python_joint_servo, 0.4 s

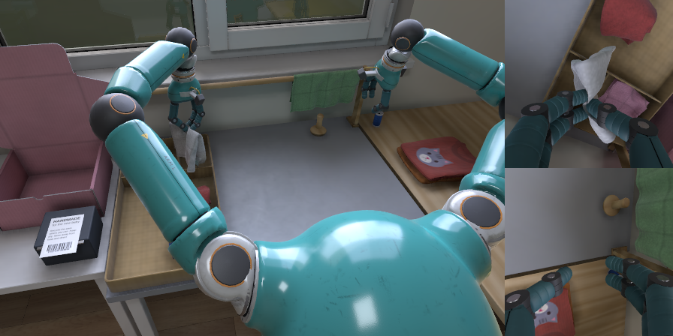R joints 137 83 -72 99 96 -95 49, 584 -269 201, 34 -1 -94, 94 -2 34, 39, tips 0 -29 146, 12 28 147, -12 27 147. L joints 156 66 -113 71 -61 95 146, 607 271 171, -2 6 -100, -44 90 6, 0, tips 0 6 143, 12 -7 145, -12 -7 146. Torso joints 264. Base. Camera -226 253 721, 74 -15 -65, -20 -98 0
right.servo_j([2.390, 1.446, -1.255, 1.728, 1.669, -1.665, 0.853])
right.gripper.move(0.039)
right.move_thumb(0.000, -0.029, 0.146)
right.move_index(0.012, 0.028, 0.147)
right.move_middle(-0.012, 0.027, 0.147)
left.servo_j([2.731, 1.155, -1.971, 1.244, -1.069, 1.655, 2.552])
left.gripper.move(0.000)
left.move_thumb(0.000, 0.006, 0.143)
left.move_index(0.012, -0.007, 0.145)
left.move_middle(-0.012, -0.007, 0.146)
torso.move(0.264)
base.move(0.000, 0.000, 0.000)

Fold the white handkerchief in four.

right.move_middle(-0.012, 0.028, 0.147)
left.servo_j([2.671, 1.072, -1.952, 1.149, -1.121, 1.667, 2.292])
left.move_thumb(0.000, -0.002, 0.140)
left.move_index(0.012, 0.000, 0.142)
left.move_middle(-0.012, 0.001, 0.143)
